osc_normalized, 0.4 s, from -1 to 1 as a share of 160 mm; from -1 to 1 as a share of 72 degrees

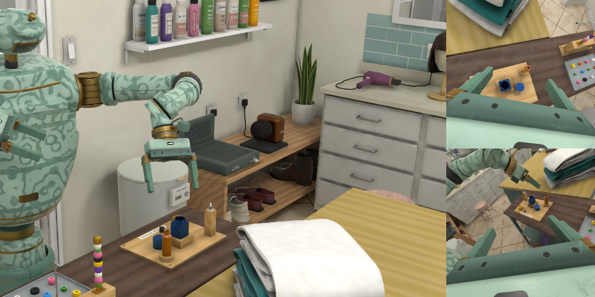R 399 -53 270, 38 82 -43, 88 -47 -12, 110. L 619 210 181, 56 -17 -81, -20 -98 7, 110. Camera 1917 -621 822, -75 57 -33, 59 80 4

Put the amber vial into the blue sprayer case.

[0.000, 0.000, 0.000, 0.000, 0.000, 0.000, -1.00, 0.054, 0.076, 0.010, 0.058, -0.016, 0.047, -1.00]
